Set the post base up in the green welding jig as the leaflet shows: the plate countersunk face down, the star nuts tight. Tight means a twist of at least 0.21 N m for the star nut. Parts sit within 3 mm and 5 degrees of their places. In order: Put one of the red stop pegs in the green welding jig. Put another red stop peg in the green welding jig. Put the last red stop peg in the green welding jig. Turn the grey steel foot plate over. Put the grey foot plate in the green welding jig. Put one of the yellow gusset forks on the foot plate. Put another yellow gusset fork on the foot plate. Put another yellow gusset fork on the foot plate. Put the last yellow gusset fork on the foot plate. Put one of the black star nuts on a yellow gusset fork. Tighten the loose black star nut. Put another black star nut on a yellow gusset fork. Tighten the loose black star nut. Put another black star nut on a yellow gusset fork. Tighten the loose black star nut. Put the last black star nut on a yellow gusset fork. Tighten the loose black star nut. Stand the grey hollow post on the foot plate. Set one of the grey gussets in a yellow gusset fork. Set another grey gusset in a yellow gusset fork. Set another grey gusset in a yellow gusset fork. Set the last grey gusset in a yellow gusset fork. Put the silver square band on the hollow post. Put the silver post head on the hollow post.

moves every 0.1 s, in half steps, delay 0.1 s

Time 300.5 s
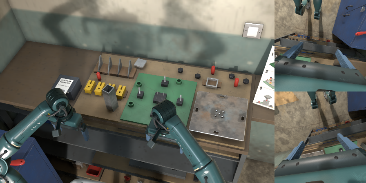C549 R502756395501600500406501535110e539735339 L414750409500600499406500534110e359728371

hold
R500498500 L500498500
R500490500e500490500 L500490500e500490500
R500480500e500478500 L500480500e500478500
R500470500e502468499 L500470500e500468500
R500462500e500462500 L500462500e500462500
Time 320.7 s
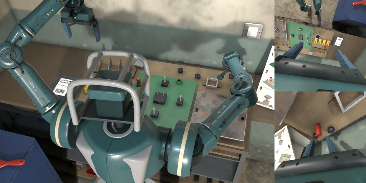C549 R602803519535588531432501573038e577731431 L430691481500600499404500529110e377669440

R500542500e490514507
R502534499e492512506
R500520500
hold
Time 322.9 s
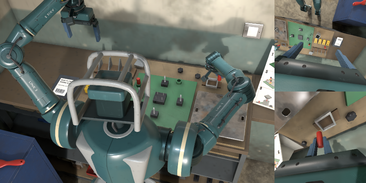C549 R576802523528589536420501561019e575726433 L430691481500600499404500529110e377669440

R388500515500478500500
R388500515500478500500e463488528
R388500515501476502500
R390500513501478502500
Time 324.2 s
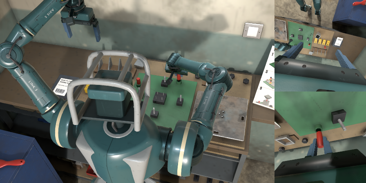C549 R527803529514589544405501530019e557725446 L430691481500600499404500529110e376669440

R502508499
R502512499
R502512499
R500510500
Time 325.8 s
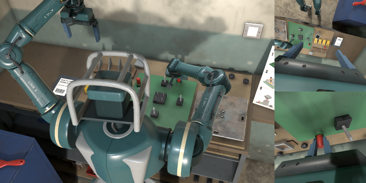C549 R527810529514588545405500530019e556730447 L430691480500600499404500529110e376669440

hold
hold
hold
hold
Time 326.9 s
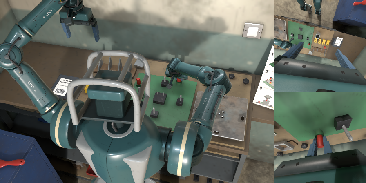C549 R527810529514588545405500530019e556730447 L429691481501600500404501528110e375670440

L460500507505488494500e473506475
L453500508505486494500e468512474
L447502510507484492500e464514472
L440504510507482490500e460518467
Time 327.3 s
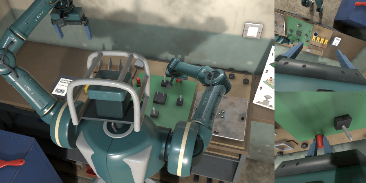C549 R527810529514588545405500530019e556730447 L421691482505600504402504519110e370671435

L434508510507482490500e456524465
L430512508508482487500e455530464
L429520509506480485500e452534463
L428526507505480484500e451540465
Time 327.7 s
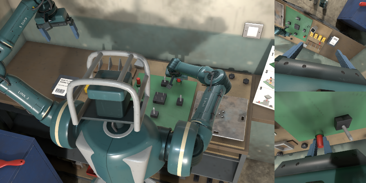C549 R527810529514588545405500530019e556730447 L409692484511599510401510508110e360676427

L430534508504482482500e452548466
L433542508504484482500e453556471
L440550510503486480500e453560475
L451556512501490479500e456564481
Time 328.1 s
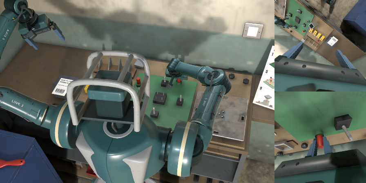C549 R527810529514588545405500530019e556730447 L393699486523596516403524495110e350687420

L461564512500492480500e459572489
L472572513498494481500e465572497
L484580515494496482500e471574505
L497586512489498486500e476572515
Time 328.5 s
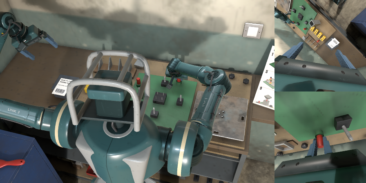C549 R527810529514588545405500530019e556729447 L383714489538591519409541488110e341702417

L511588512486500491500e482570526
L527586512485504494500e488568537
L541582511486508495500e494562542
L553574510488512497500e499554546
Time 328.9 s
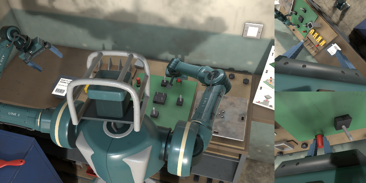C549 R527810529514588545405500530019e556729447 L384730491545588512413547484110e336718423

L562568509490516500500e504550555
L568560506492518503500e509540558
L571552504495518506500e516528558
L570546500497520510500e519522558
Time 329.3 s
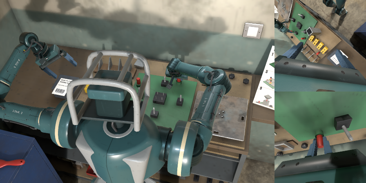C549 R527810529514588545405500530019e556729447 L397747493547588498412546490110e338728434

L570538497498520511500
L566532495501520514500
L560528493502520516500
L551524491505518516500
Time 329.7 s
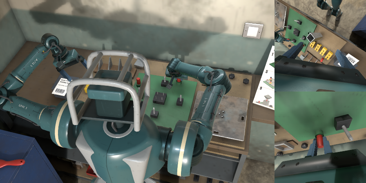C549 R527810529514588545405500530019e556729447 L412756493538592491408538503110e343733448

L544522492506516518500
L537518492506516518500
L531516491506514518500
L525514493509512518500e518466527
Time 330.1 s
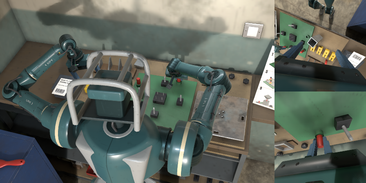C549 R527810529514588545405500530019e556729447 L421760491526596490405527515110e350737459

L518512494509512518500e501370494
L510508497508510517500e502382493
L505508496508508517500e506410495
L502508499508506517500e511438502
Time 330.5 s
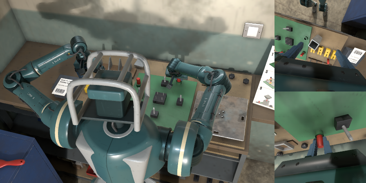C549 R527810529514588545405500530019e556729447 L426763489512599494404513525110e353726463

L502506499507504512500e512472506
L502504499504504509500
L500502500502502506500e508488504
L500502500501502504500e503488500
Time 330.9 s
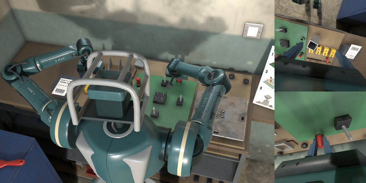C549 R527810529514588545405500530019e556729447 L427764489502600499404502529110e356717463

hold
hold
hold
R501502502500500500519 L499506508500486500460
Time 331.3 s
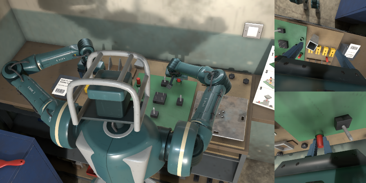C549 R527810529514588545405500530019e556729447 L427765489500600500405500530110e356715464

R501498502 L498512517500468500460
R500484500 L496518528500450500460
R498460497 L494522535500436500460
R502436489 L492524539500428500460
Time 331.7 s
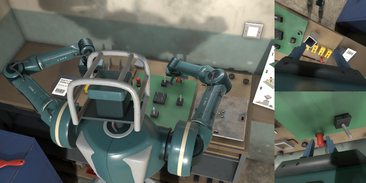C549 R527808529514588545405500530038e557729446 L426767493500600500400500503087e357716464

R509422476496500501500 L492526539502424499460e508500507
R518426451492500503500 L493526540502424499464
R524438426488500504500 L491526542502424499500
R531458411484500505500 L493526540500424500500
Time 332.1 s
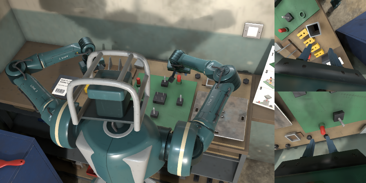C549 R530792521513590542405500530038e563719442 L424773502500600500414500449051e358717466

R533470405482500506500 L493526540500424500500
R534476402482500506500 L493526540502424499500e510502510
R535476401481500504500 L492526539502424499500e513498510
R535476401481500504500 L490526540500424500500
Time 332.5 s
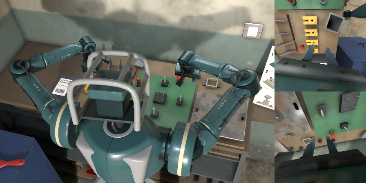C549 R537785501509595531405500530038e576712429 L423779511500600500456500410038e361718468

R535476401482500506500e545486431 L491526542500424500500
R535474401482500506500e543486425 L493526540502422499500
R535474401481500504500e539492425 L493526540502424499500
R535476401481500504500e538500421 L492528539500424500500
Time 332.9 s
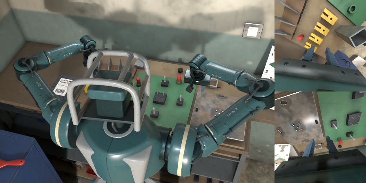C549 R543780482506598520405500530038e586709413 L421784518500600500505500400038e364718471

R535476401481500504500e534506422 L493528540500424500500
R535476403481500504500e530510420 L493526540502424499500
R531478411484500505500e525514423 L493526540502424499500
R524484429485500504500 L490526540500422500500
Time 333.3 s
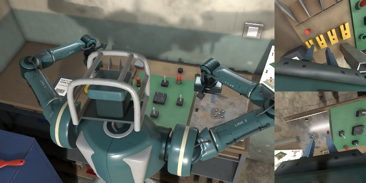C549 R551775461503600508404500530038e593710396 L420789527500600500558500418038e368720475

R518488451490500503500 L491526542500424500500
R511494474 L491528542501424502500
L493528540501424502500
L495524539502426499500
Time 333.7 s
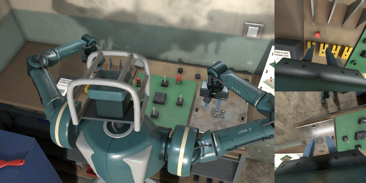C549 R555772450500600501404500530038e596713386 L418796537500600499595500470038e374722479

L493524538502430499500
L495520529500444500500
L496514521501462502500e519502508
L497506510503480500500
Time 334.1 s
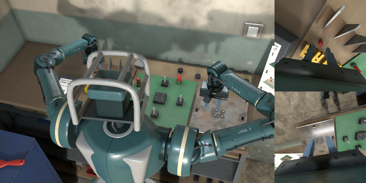C549 R555772450501600501405500530038e596713386 L417800544500600499599500513038e379726482

L500500503502494499500
hold
hold
L500514500498500501500
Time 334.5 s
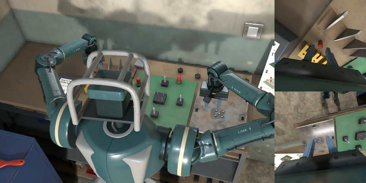C549 R555772450501600501405500530038e596713386 L416801545500600500598500522038e380725483

L502530499498498501500
L502540499
L500542500
L500536500
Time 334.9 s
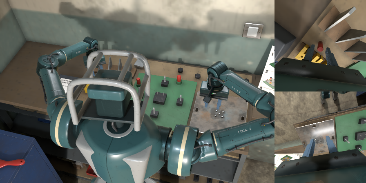C549 R555772450501600501405500530038e596713387 L417808545500600499597500523038e382728483

L500528500
L500514500
hold
hold
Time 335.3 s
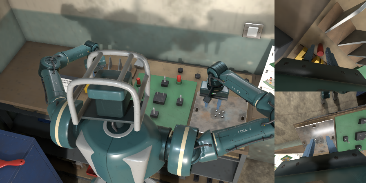C549 R555772450501600501405500530038e596713387 L417813545500600499597500523038e383731484

hold
L500500500500500500463
hold
hold
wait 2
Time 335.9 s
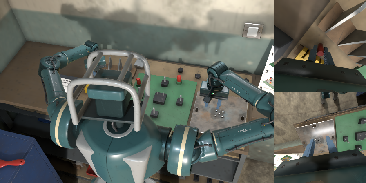C549 R555772450501600501405500530038e596713387 L417812545500600499597500523020e383731484

hold
L500490500
L500472500
L510454490500506500500
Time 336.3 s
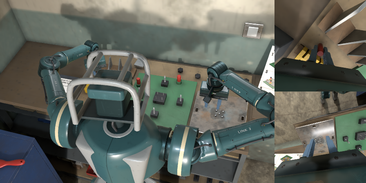C549 R555772450501600501405500530038e596713386 L416811545500600499597501523019e382730484

L527446472500516500500
L542452456500526500500
L549468445499532498500
L553482440499534498500e494480495
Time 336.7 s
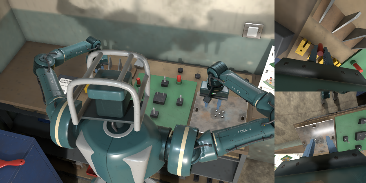C549 R555772450501600501405500530038e596713387 L423801538500600500600500508019e379725482

L554488439500536500500e500478497
L556492438500536500500
L555492441499536498500
L555492441499534498500
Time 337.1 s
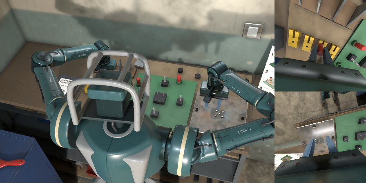C549 R555772450501600501405500530038e596713386 L433799526500600500599500485019e378721481

L554492439500534500500
L554492439500536500500
L554494439498536501500
L554494439498536501500
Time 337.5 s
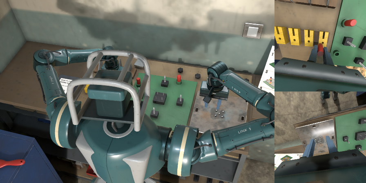C549 R555772450501600501405500530038e596713387 L446797512500600500590500457019e381719482

L554494439499536498500
L554498442499534498500e533490510
L552506443500532500500
L541516454500526500500
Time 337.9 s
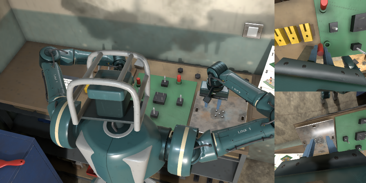C549 R555772450501600501405500530038e596713387 L458797499499600500576500435019e387717484

L524528472499516498500
L510526487499508498500
L502512496
hold
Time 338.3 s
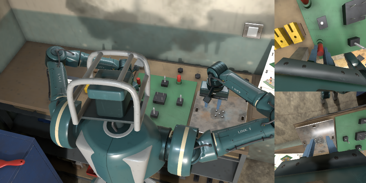C549 R555772450501600501405500530038e596713387 L462802494500600499569500427019e393719486

L500500500
hold
L498502501
L498506501
L498510501
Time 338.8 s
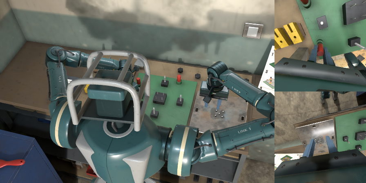C549 R555772450501600501405500530038e596713386 L462802494500600500568500427019e393719486

L498510501501500502500
L498510501
L500510500
L500510500
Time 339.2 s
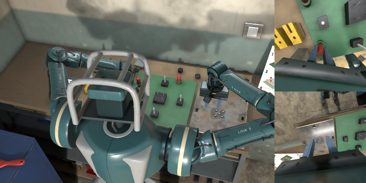C549 R555772450501600501405500530038e596713386 L462804494499600500568501427019e394721486

L500510500
L500512500
L499512498
L500510500
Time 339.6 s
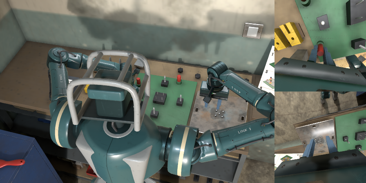C549 R555772450501600501405500530038e596713386 L462807494499600500568501427019e394722487

L500510500
L500510500
L500510500
L500512500
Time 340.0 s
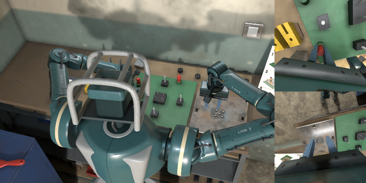C549 R555772450501600501405500530038e596713386 L462810494499600500568501427019e395723487

L499514498
L500500500
hold
hold
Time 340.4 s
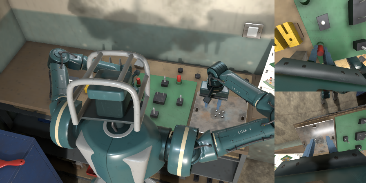C549 R555772450501600501405500530038e596713386 L462810494499600500568501427019e395723487

hold
hold
hold
L500500500500500500519
hold
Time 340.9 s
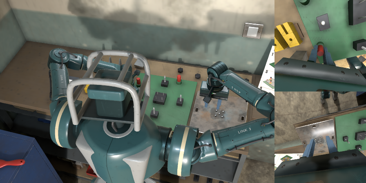C549 R555772450501600501405500530038e596713386 L462810494499600500568501427019e395723487

hold
hold
hold
L500486500
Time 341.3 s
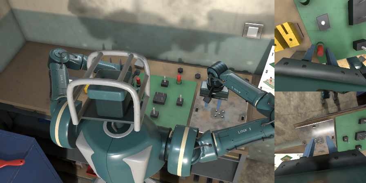C549 R555772450501600501405500530038e596713386 L462810494499600500568501427038e395723487

L500466500
L500440500
L500416500
L498402501
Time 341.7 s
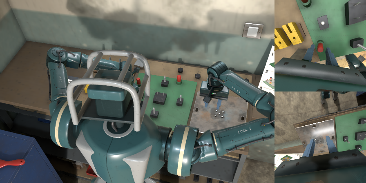C549 R555772450501600501405500530038e596713386 L462803494499600500568501427038e393720486

L494396502
L473404498e465456477
L448418494e443464468
L423444491e423484461
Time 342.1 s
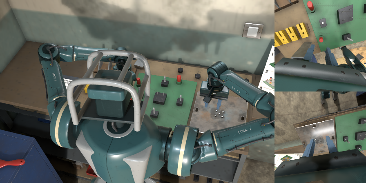C549 R555772450501600501405500530038e596713386 L461784494500600500568501427038e387711482

L403468488e409504453
L398482487497502500500e403516445
L400486488
L416488488
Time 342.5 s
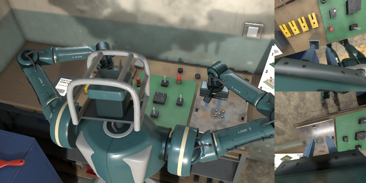C549 R555772450500600501405500530038e596713386 L440772491500600500568500426038e368710472

L438492491
L465496497
hold
hold
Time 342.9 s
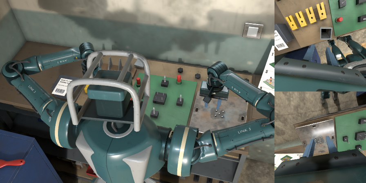C549 R555772450501600501405500530038e596713386 L427770489501600499567499426038e356715463

hold
hold
B498500500
B488500500
